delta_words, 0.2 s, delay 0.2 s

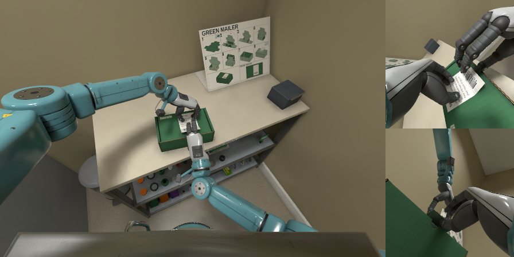R -6 509 365, -10 34 94, -9 -94 33, 22, tips 16 26 125, 21 62 125, 5 62 125. L -20 528 431, 0 100 0, -96 0 -28, 29, tips 16 -25 124, 21 -68 125, 4 -70 124. Base. Head 0 54. Camera 622, 0 81 58, 100 0 0

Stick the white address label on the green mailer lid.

R right 4 near 18 tipaway 0 close 15t499510498i500500500m500499500 L left 1 down 12 near 2 tipaway 0 open 4t499502501i500497501m500497501 B500500500
